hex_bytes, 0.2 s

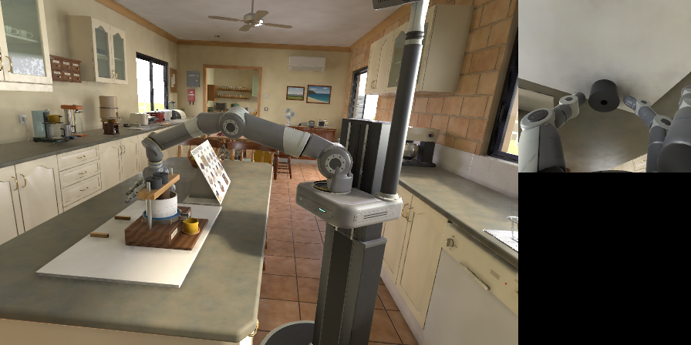R -457 479 1312, -7 97 25, -96 0 -29, 67, tips 0 -46 175, 30 125 157, 0 44 178, -30 124 157. Base. Camera 1426, 1 24 97, 100 -5 0

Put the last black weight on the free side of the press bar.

80A80182F8008008008E9800800800800800800800800800800800800800800800
